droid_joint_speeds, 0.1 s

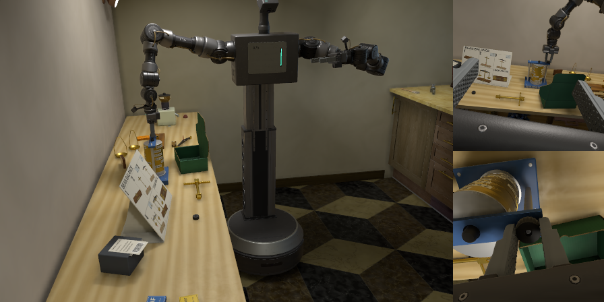R joints -29 114 -30 104 -27 8 12, 283 -649 1029, 0 0 -100, -99 -11 0, 26. L joints 56 62 -39 120 -32 36 -105, 454 169 1387, 1 -100 -7, -99 0 -13, 110. Torso joints 923. Base. Camera 2266 -495 1637, -93 11 -35, 13 99 -3

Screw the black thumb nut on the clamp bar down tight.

[0.33, -0.22, 0.03, -0.04, -0.41, -0.04, 1.83, 1.00, 0.00, 0.00, 0.00, 0.01, 0.00, -0.01, 0.01, 0.00, 0.000, 0.000, 0.000, 0.00]
